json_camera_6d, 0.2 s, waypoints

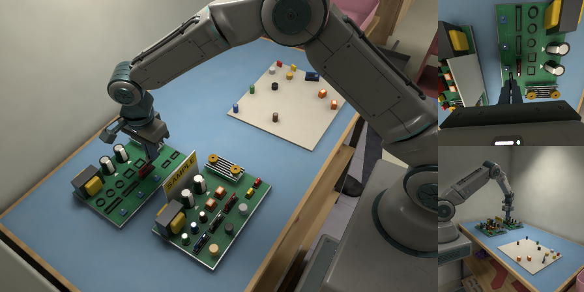R -166 20 891, 7 65 76, -83 -38 40, 3. Base. Camera 774, -6 -65 -76
{"arm": {"position": [-0.166, 0.020, 0.891], "rotation": [-0.549, 0.661, -0.512, -0.833, -0.383, 0.399], "gripper": 0.003}, "base": [0.000, 0.000, 0.000]}

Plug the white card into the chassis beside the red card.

{"arm": {"position": [-0.208, 0.050, 0.875], "rotation": [-0.578, 0.645, -0.500, -0.814, -0.411, 0.411], "gripper": 0.000}, "base": [0.000, 0.000, 0.000]}
